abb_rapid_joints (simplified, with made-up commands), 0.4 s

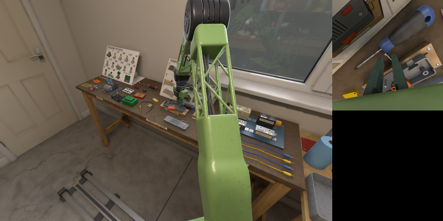R joints 7 41 100 0 39 62, 866 -102 19, 1 0 -100, -94 -35 0, 19. Torso joints 578. Head -12 38. Camera 24 177 652, 77 -16 -61, -21 -98 0
MoveAbsJ [7.2,40.9,100.2,0.0,38.6,62.0], v10, fine, tool0;
g_MoveTo 19.0;
Set_torso [577.5];
Set_head [-12.0,37.9];

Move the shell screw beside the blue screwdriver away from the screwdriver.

MoveAbsJ [7.2,41.6,100.5,0.0,37.6,62.1], v30, fine, tool0;
Set_head [-12.1,37.9];
